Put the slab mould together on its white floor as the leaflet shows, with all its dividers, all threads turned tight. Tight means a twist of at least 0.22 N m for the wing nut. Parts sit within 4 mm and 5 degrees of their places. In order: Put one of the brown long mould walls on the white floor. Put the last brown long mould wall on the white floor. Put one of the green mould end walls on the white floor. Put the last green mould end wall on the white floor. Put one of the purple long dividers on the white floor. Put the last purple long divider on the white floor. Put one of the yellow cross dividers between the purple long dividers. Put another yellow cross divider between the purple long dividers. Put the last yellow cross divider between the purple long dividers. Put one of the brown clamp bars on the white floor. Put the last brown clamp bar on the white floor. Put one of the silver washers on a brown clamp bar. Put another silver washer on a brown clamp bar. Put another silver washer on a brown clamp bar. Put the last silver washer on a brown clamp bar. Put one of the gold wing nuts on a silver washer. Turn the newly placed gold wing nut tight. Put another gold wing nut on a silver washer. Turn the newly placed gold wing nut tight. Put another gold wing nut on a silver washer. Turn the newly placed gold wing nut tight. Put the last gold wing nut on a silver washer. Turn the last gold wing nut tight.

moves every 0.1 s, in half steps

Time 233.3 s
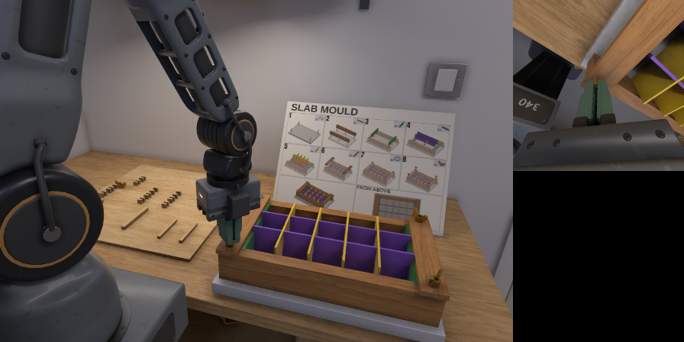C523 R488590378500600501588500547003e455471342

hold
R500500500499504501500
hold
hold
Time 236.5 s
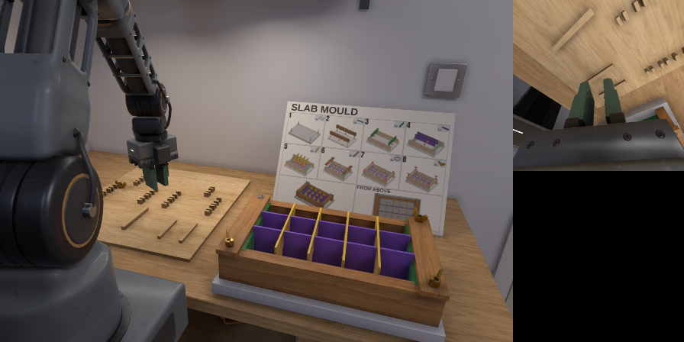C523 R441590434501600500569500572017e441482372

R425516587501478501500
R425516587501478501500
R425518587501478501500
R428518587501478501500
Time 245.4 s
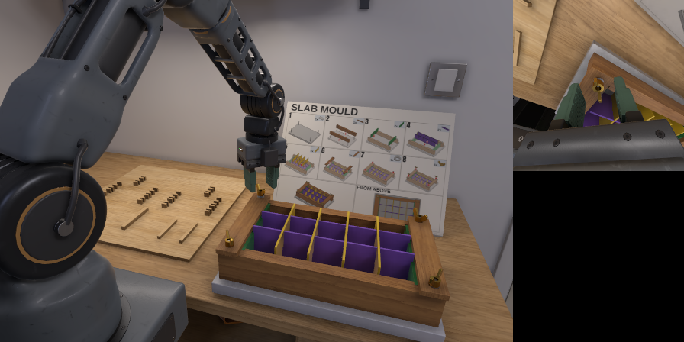C523 R503587426500600501591500542042e467486369

R497508557500490500500
R517508557500488500500
R539504537500486500500
R548500497500486500500
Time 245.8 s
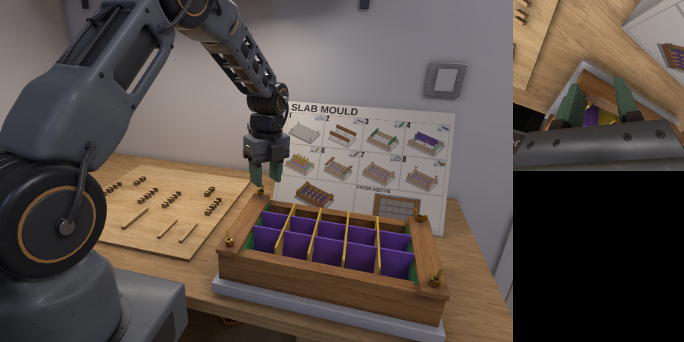C523 R507588436499600500586500551042e470492376

R547500465500486500500
R541500447501488499500
R531500439501488499500
R498500448500486500500
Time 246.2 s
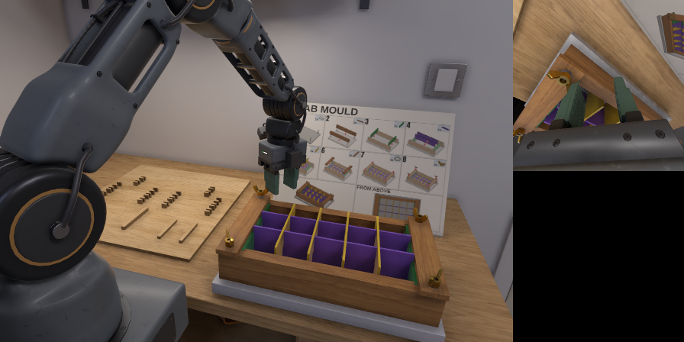C523 R514588427500600501582500557042e473490371

R463500466499486499500
R446500500499486499500
R443500530499486501500
R449500551499486501500
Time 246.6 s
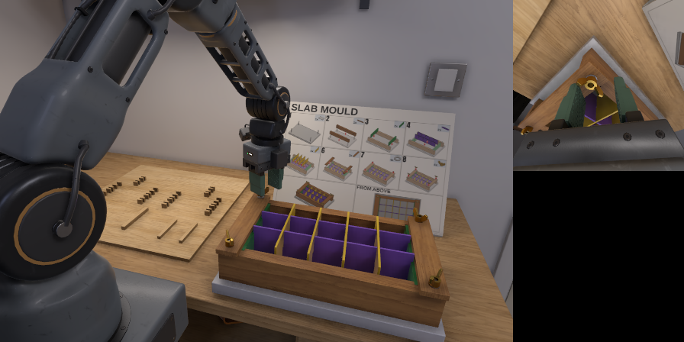C523 R504588426500600500575500566042e469487370

R459502559500488500500
R490500555500488500500
R525500545501488501500
R547500514501488501500
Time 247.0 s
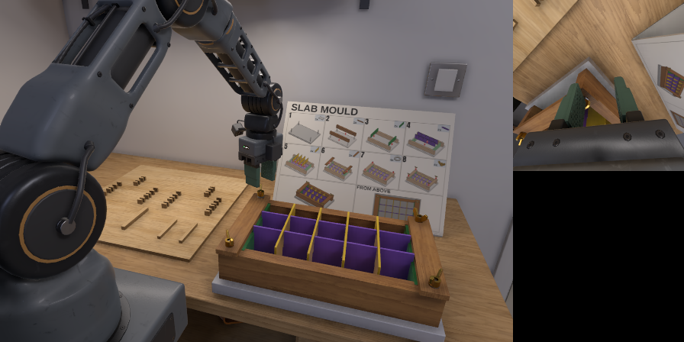C523 R504589437499600500569500573043e468491376

R553500481500486500500
R554500459500486500500
R546500453501486499500
R512502451501488499500
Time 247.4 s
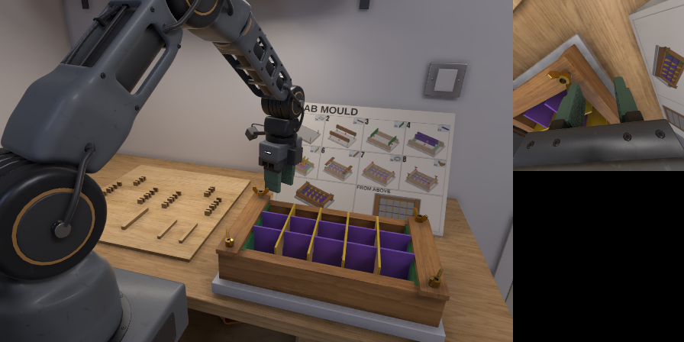C523 R513589430499600501562500578042e473492373

R475500455500488500500
R450500483500486500500
R439500513497486500500
R435500535497486500500
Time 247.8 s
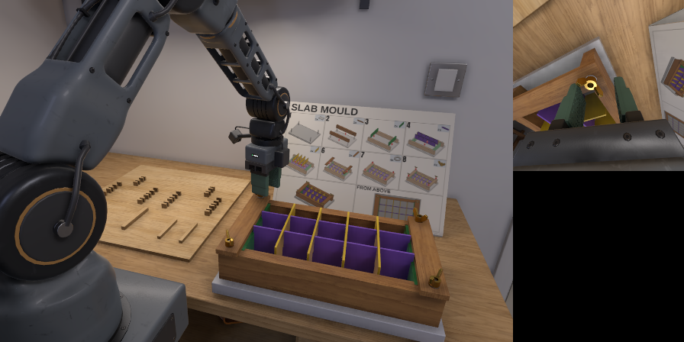C523 R506589426500600500554500584042e469487370

R443500544500488500500
R478500550501488501500
R513502550501486501500
R541502527500486500500
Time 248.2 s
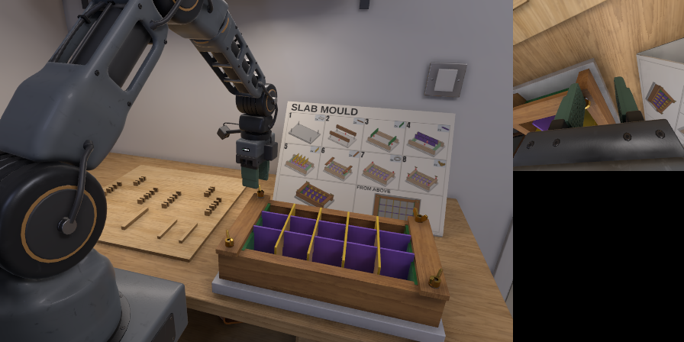C523 R501589437500600500545500589043e467490375

R555500498500488500500
R562500476500488500500
R558500466500486500500
R525502456500486500500
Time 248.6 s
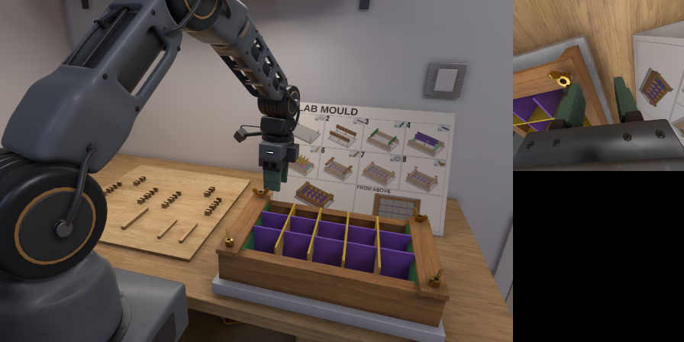C523 R512589433499600500537500593042e472493375

R490500450501486499500
R459500470500486500500
R439500496500486500500
R427500518500488500500
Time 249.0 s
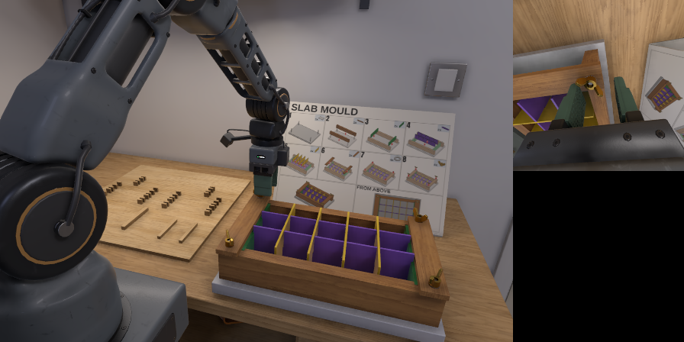C523 R506589427500600501528499596042e469488371

R432500526500488500500
R464500541499488501500
R498500551499488501500
R531500540500486500500
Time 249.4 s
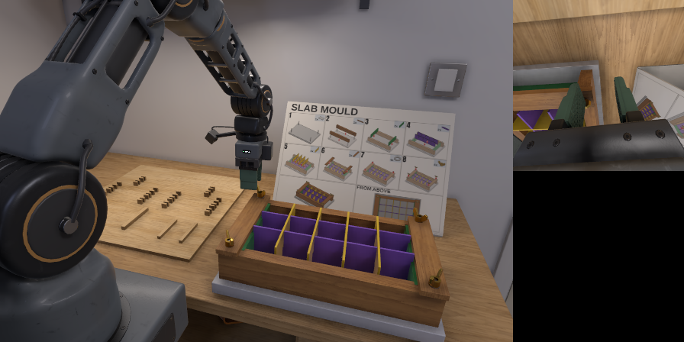C523 R497589434500600500519500598043e466489375

R554500515501486499500
R567500493500486500500
R564500485501486501500
R537502466500488500500
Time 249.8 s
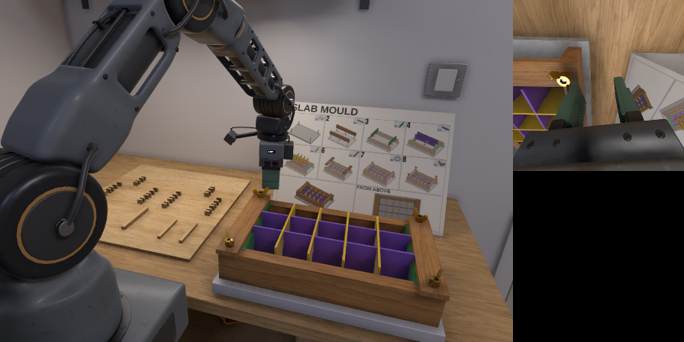C523 R509589435499600500509500600042e471493376

R505500449501488499500
R469500457500486500500
R447500475500488500488
R457502485499492499500
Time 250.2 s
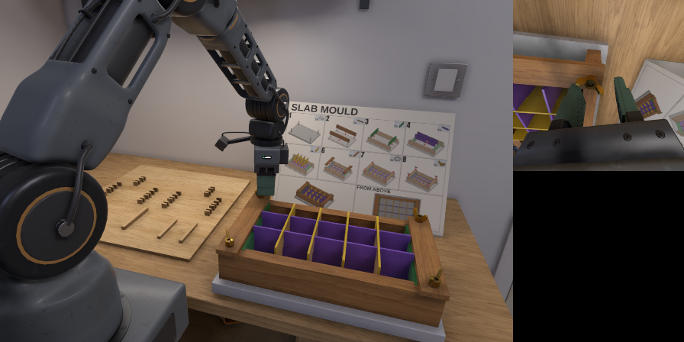C523 R505589427500600501500499600042e469488371

R478500485
R496500490
hold
hold
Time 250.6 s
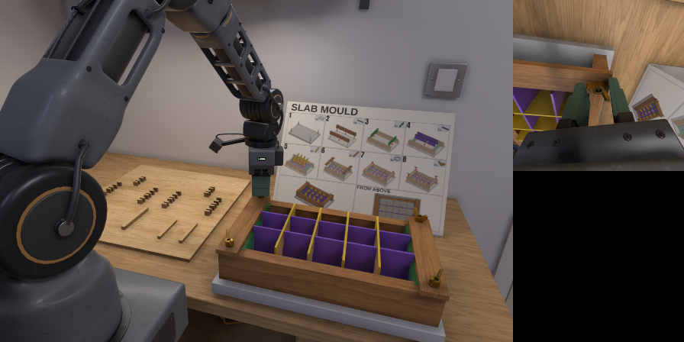C523 R502590425500600500499500600030e468487370

R500500500500500500470
hold
hold
hold
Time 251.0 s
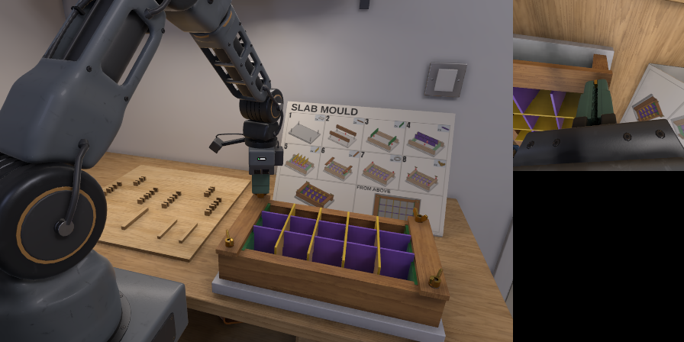C523 R503590425500600500499500600004e468487370

hold
hold
R500500500500508500500
R500500500501544501500
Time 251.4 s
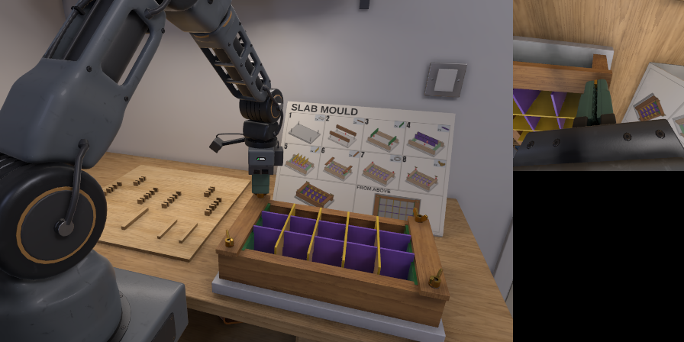C523 R503590425500600500504500600003e468487370

R500500500501584501500
R500498500501606501500
R500498500500604503500
R500498500500566503500
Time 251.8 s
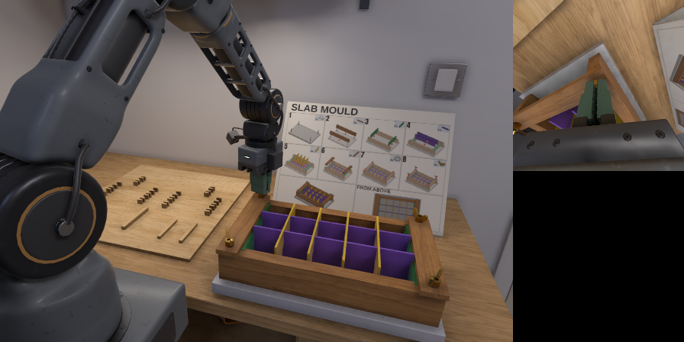C523 R503590425500600500567500574003e468487370

R500498500501526501500
R500498500501508501500
hold
R500498500501504501511
hold
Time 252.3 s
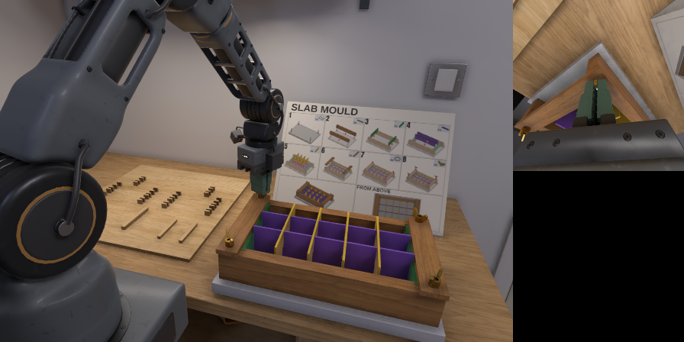C523 R503590425500600500570500572003e468487370

hold
hold
hold
hold
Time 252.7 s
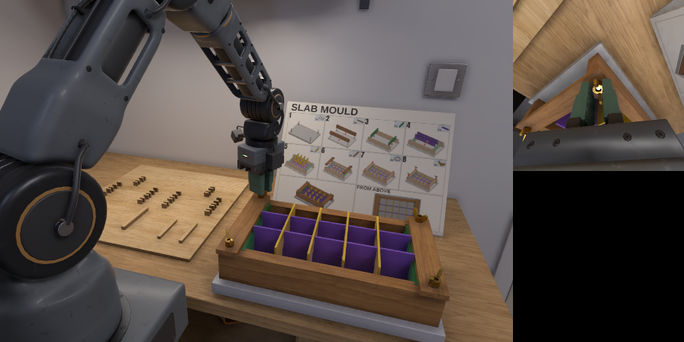C523 R503589425500600501571500571014e468487370

R500496500
R502474496
R506446492500500500540
R518420481500500500540
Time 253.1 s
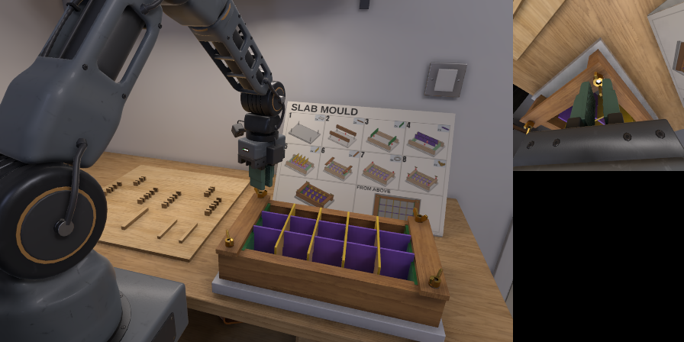C523 R503586425499600501571500570014e467484367

R528406469500500500540
R537406458500500500540
R542410454499500499540
R537428461499500499539
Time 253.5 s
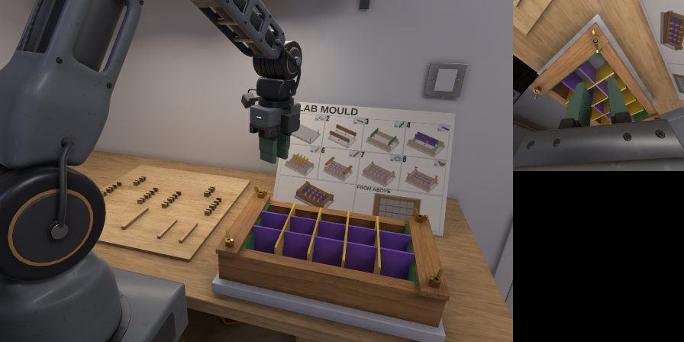C523 R509567418500600501571500570026e464478357

R527444470
R513470485
R506490495
hold
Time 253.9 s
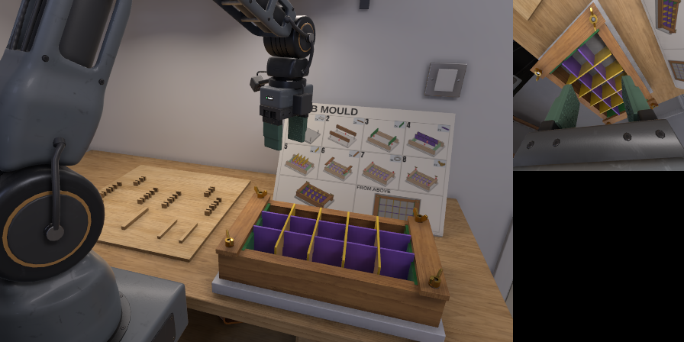C523 R514557413500600501571499571060e463476353

hold
hold
hold
hold
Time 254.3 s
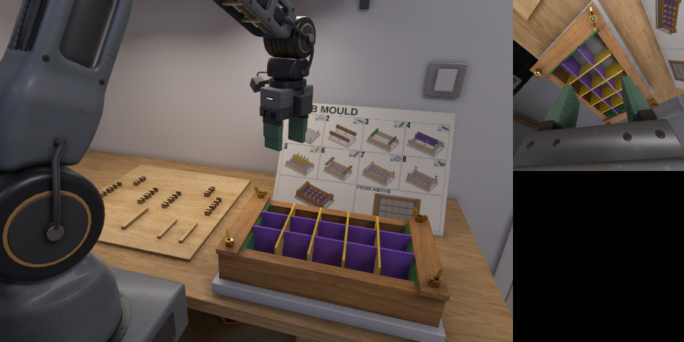C523 R514557413500600500571500571060e463476353

hold
hold
hold
hold
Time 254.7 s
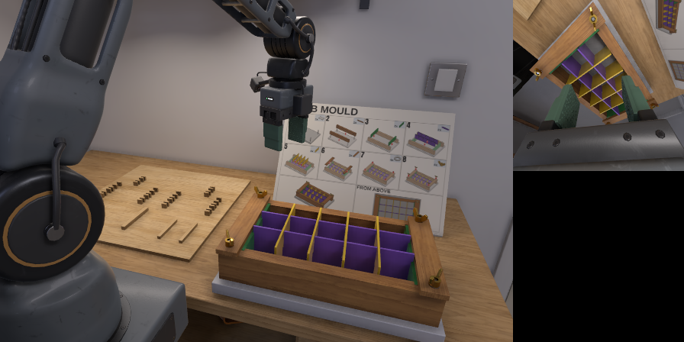C523 R514557413500600500571500571060e463476353

done
